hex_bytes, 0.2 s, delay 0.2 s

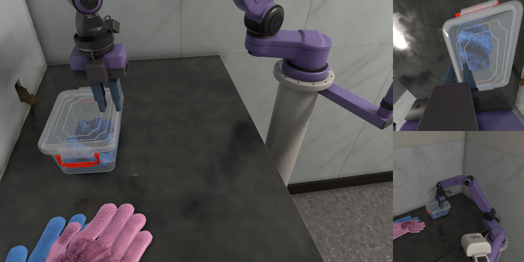R -173 372 519, 4 100 1, -100 4 -6, 22. Camera 495, 1 65 76, 100 -2 0

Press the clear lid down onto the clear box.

7FF7F67FE8018067F3C34
